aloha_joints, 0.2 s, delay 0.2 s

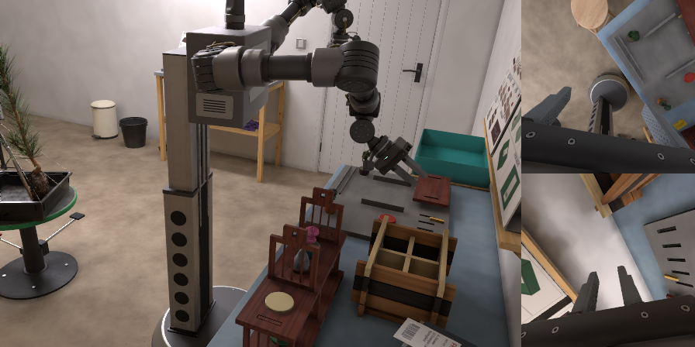R joints 100 10 -126 103 -71 -54 125, 654 -161 245, 83 -15 -53, -46 36 -81, 30. L joints 149 55 -124 136 -80 34 -166, 360 360 424, 0 0 -100, 50 -87 0, 110. Torso joints 883. Base. Camera 460 -1362 732, -20 89 -40, 97 24 4
[2.598, 0.957, -2.158, 2.368, -1.393, 0.589, -2.896, 1.00, 1.738, 0.169, -2.191, 1.799, -1.247, -0.944, 2.187, 0.28, 0.883, 0.000, 0.000, 0.000]

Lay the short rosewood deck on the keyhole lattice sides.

[2.597, 0.957, -2.158, 2.367, -1.393, 0.589, -2.897, 1.00, 1.705, 0.149, -2.177, 1.749, -1.259, -0.977, 2.187, 0.28, 0.883, 0.000, 0.000, 0.000]
